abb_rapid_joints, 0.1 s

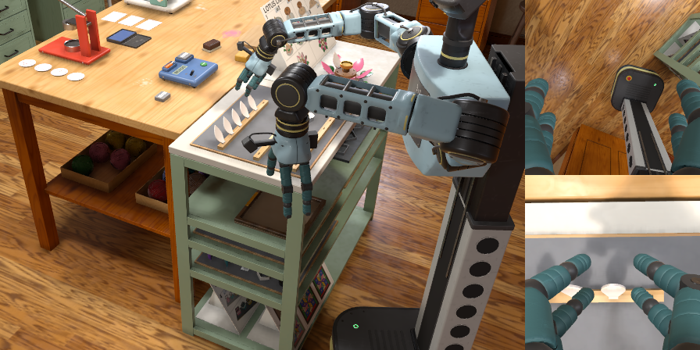R joints 58 78 -64 93 -114 66 -47, 533 -494 960, 38 -18 -91, -43 -90 0, 38, tips 19 -27 131, 19 27 131, -19 27 131, -19 -27 131. L joints -15 127 26 99 -53 90 -53, 431 349 1190, 0 0 -100, 24 -97 0, 112, tips 19 66 131, 19 -66 131, -19 -66 131, -19 66 131. Torso joints 738. Base. Camera 491 1308 1918, -1 -81 -59, -100 -1 3
T_ROB_R: MoveAbsJ [58.1,77.8,-64.4,92.6,-113.5,65.8,-46.7], vmax, fine, tool0;
T_ROB_R: g_MoveTo 37.7;
T_ROB_R: Set_thumb [18.8,-27.1,131.3];
T_ROB_R: Set_index [18.6,26.8,131.3];
T_ROB_R: Set_middle [-18.6,26.6,131.2];
T_ROB_R: Set_ring [-18.6,-26.8,131.1];
T_ROB_L: MoveAbsJ [-14.5,127.4,25.6,99.2,-53.1,90.4,-53.1], vmax, fine, tool0;
T_ROB_L: g_MoveTo 111.7;
T_ROB_L: Set_thumb [18.6,66.1,131.0];
T_ROB_L: Set_index [18.6,-66.1,131.0];
T_ROB_L: Set_middle [-18.6,-66.1,131.0];
T_ROB_L: Set_ring [-18.6,66.1,131.0];
Set_torso [738.3];
Set_base [0.0,0.0,0.0];

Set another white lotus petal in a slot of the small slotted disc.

T_ROB_R: MoveAbsJ [59.0,77.5,-69.2,91.9,-114.4,62.3,-45.8], vmax, fine, tool0;
T_ROB_R: g_MoveTo 38.6;
T_ROB_R: Set_index [18.6,27.8,131.3];
T_ROB_R: Set_middle [-18.6,27.5,131.2];
T_ROB_R: Set_ring [-18.6,-27.0,131.1];
Set_base [0.0,0.1,0.0];
